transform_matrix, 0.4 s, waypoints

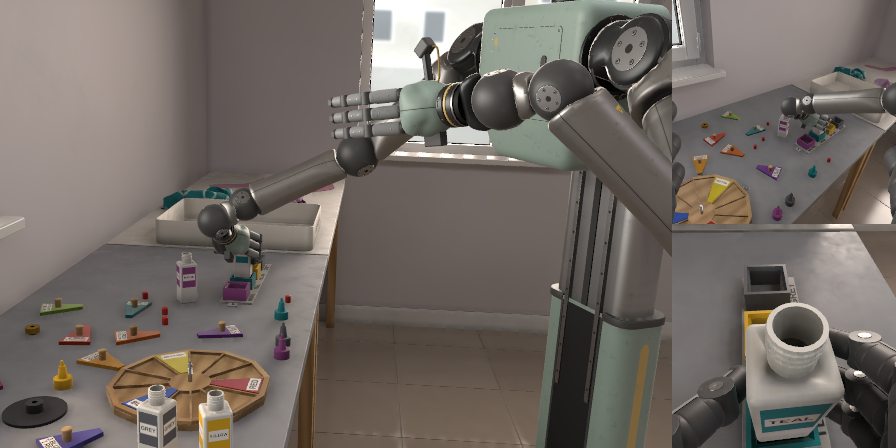R 474 -644 95, -45 -71 -54, -87 47 12, 38, tips 0 -28 144, 23 29 147, 0 27 146, -23 26 146. L 440 64 506, 33 -93 -16, -94 -34 4, 126, tips 0 76 145, 23 -74 147, 0 -74 147, -23 -74 147. Base. Camera 883 1047 585, -35 -91 -23, -93 36 4
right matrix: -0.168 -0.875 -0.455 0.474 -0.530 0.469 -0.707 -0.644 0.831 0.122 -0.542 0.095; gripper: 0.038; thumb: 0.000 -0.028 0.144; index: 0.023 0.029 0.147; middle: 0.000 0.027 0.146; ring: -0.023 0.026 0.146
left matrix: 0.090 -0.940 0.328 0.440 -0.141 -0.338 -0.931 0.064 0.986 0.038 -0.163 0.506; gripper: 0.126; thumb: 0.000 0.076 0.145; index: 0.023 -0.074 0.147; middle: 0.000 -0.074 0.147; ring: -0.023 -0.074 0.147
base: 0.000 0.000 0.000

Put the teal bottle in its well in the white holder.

right matrix: -0.166 -0.874 -0.456 0.476 -0.530 0.469 -0.706 -0.643 0.831 0.124 -0.542 0.072; gripper: 0.023; thumb: 0.000 -0.014 0.141; index: 0.023 0.018 0.144; middle: 0.000 0.020 0.145; ring: -0.023 0.020 0.145
left matrix: 0.090 -0.940 0.328 0.441 -0.140 -0.338 -0.931 0.064 0.986 0.038 -0.162 0.506
